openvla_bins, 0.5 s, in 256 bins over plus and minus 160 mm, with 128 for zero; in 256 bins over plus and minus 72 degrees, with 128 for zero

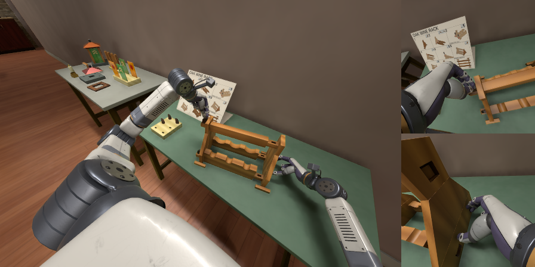R 364 162 669, -70 19 69, 47 -61 64, 71, tips 14 4 125, 23 90 125, 6 89 125, -10 40 66, -22 39 60. L 21 -89 648, 25 80 55, -28 60 -75, 0, tips 16 -42 124, 24 -50 125, 5 -53 127, -10 -43 56, -22 -42 51. Base. Head 40 44. Camera 1422, 0 -72 -69

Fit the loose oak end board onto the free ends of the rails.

127 128 128 128 128 128 188 128 128 128 128 128 128 128 128 128 128 128 128 128 128 128 128 128 128 128 128 128 0 128 128 128 128 128 128 128 128 128 128 128 128 128 128 128 128 128 128 128 128
